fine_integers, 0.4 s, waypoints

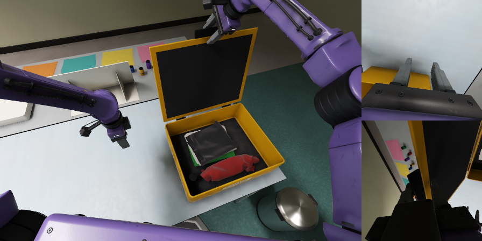R 726 -38 492, 45 41 -80, -73 -35 -59, 42. L 405 260 226, 0 0 -100, 90 43 0, 46. Base. Head 6 54. Camera 123 8 783, 58 6 -81, 10 -100 0
72597,-3806,49218,-21611,12762,-2464,4229,40534,25990,22638,16723,26561,-12,4565,0,0,0,996,9502

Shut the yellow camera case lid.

69058,-5647,49659,-21593,12395,-1777,3787,40507,25970,22661,16723,26563,7,4565,-4,0,-5,997,9512
